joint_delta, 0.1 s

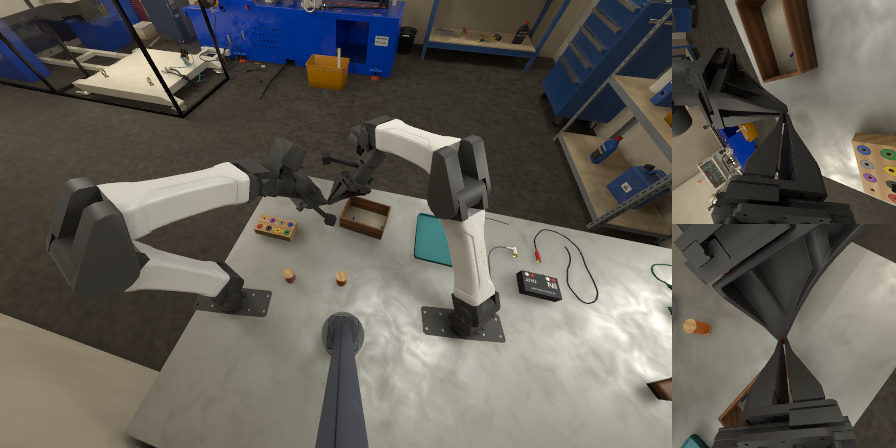R joints 35 41 67 73 52 89, 340 67 109, -36 50 -79, 81 59 0, 4. L joints 33 -18 132 24 91 74, 326 81 119, 57 -35 -74, -46 62 -64, 4. Camera -89 7 633, 55 6 -83, 10 -100 0

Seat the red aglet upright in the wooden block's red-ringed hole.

R500500500500498500515 L500500500500500500496
